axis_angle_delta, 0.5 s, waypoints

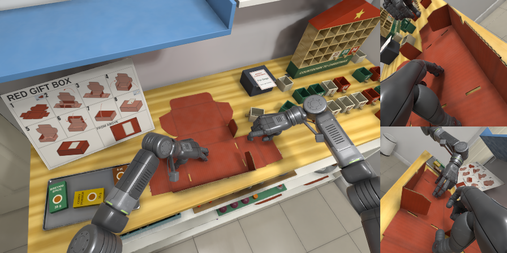R 545 -226 82, 5 39 -92, -2 92 39, 30, tips 16 16 107, 16 78 107, 6 44 74, -10 40 66, -21 39 60. L 542 20 15, 7 -2 -100, -12 99 -3, 96, tips 15 12 122, 23 -106 124, 6 -106 125, -10 -40 66, -22 -39 60. Base. Camera 188 117 795, 55 -14 -83, -22 -97 2

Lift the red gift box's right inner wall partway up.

right position: 0.6 -7.5 -3.2; rotation: -1.00 -0.01 0.00 12.3; gripper: 3.0; thumb: 0.1 0.1 -0.1; index: 0.0 0.1 0.0; middle: 0.0 -0.1 0.0; ring: 0.0 0.0 0.0; little: 0.0 0.0 0.0
left position: -0.2 0.4 -1.6; rotation: 0.89 0.46 0.06 2.0; gripper: 8.8; thumb: 0.0 -0.4 0.1; index: 0.0 0.0 0.0; middle: -0.1 0.7 0.3; ring: 0.0 0.0 0.0; little: 0.1 0.1 0.0
base: 0.0 0.0 0.0
